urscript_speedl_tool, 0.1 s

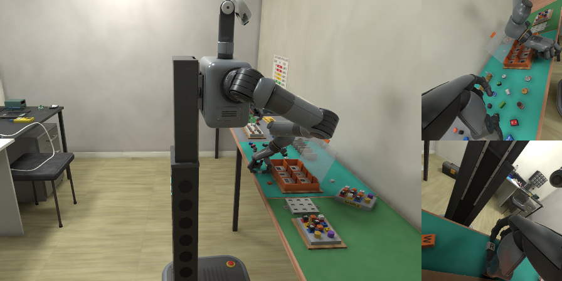R 246 645 1351, 0 100 0, -97 0 22, 13, tips 18 25 108, 26 67 109, 6 44 75, -13 41 67. L 252 473 1680, 1 100 0, -87 1 49, 27, tips 17 -17 107, 27 -76 109, 6 -44 75, -13 -40 67. Base. Camera 644, 1 34 94, 100 -2 0

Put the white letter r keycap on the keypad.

speedl(in_tool([0.001, -0.007, -0.041, 0.00, 0.00, 0.00]), a=5) # right
rq_move(234) # right
set_thumb([0.000, 0.030, -0.009]) # right
set_index([-0.010, -0.030, -0.009]) # right
set_middle([0.000, 0.000, 0.000]) # right
set_ring([0.000, 0.000, 0.000]) # right
speedl(in_tool([0.000, 0.000, 0.000, 0.00, 0.00, 0.00]), a=5) # left
rq_move(184) # left
set_thumb([0.000, 0.000, 0.000]) # left
set_index([0.000, 0.000, 0.000]) # left
set_middle([0.000, 0.000, 0.000]) # left
set_ring([0.000, 0.000, 0.000]) # left
set_base([0.000, 0.000, 0.00])
